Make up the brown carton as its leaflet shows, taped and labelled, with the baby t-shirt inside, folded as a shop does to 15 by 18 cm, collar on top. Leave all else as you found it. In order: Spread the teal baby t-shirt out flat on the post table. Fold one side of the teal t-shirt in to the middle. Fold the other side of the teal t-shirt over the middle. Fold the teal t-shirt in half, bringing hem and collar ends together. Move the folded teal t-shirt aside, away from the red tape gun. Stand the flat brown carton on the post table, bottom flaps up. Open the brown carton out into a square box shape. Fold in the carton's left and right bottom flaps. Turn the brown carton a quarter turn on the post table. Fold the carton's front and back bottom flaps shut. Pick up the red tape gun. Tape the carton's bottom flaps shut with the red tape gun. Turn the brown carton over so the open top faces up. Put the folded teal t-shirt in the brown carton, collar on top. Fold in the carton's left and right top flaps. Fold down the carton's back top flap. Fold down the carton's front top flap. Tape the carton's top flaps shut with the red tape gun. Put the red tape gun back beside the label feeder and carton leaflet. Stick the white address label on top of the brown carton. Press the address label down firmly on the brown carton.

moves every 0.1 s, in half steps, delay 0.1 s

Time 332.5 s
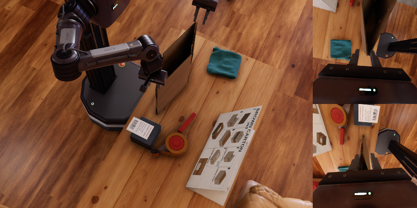C565 R503827427504600507404502529034e431743402 L555827510485594469405495531034e543750600

R508500542494490502500e538476517 L488496466525490491500
R511500545494488502500e544484516 L488500466520488491500
R511504545496488501500e546490516 L487504464520488491500
R511504545496490501500e544490516 L489504462520488491500
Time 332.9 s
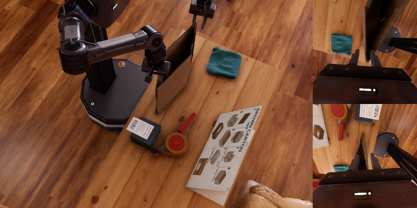C565 R505828436502600503402501521034e439739406 L552827502493599485403496523034e546744582

R509502539496492501500 L489504462518490492500e499474413
R506504534496492501500 L489506468514492493500e492474422
R503502527 L490502478511494494500e491480444
R502500518498496501500 L494500487508496497500
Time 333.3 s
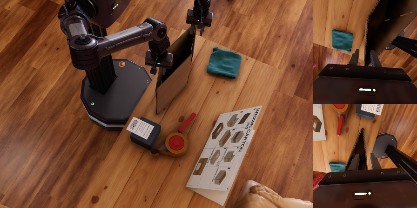C565 R507829443500600500401500515034e446737409 L551828494499600498401500515034e545738566

R501498510 L496500495
R499498504500500500500
hold
hold
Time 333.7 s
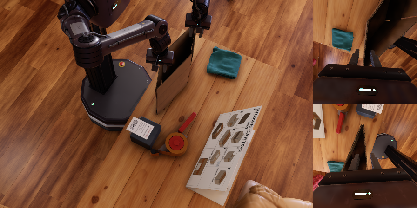C565 R508829445500600500401500514034e447737409 L550829492500600500401500514034e545738564

R498504501500500500497 L499504503
R498510501500500500496 L499510503500500500496
R499520503 L499520503
R499528503 L498528501500500500494
